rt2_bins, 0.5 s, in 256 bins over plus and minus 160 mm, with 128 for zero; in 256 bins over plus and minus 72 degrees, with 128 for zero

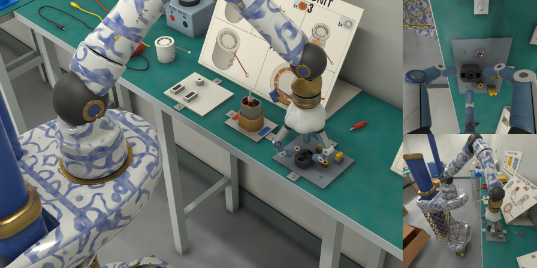R 425 -283 44, 1 -1 -100, 85 -53 1, 53, tips 0 -35 136, 30 17 136, -30 17 136. Base. Camera -404 -877 1031, 49 55 -67, 71 -70 -7

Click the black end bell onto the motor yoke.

0 129 129 119 128 128 128 159 128 128 128 128 128 128 128 128 128 128 128 128
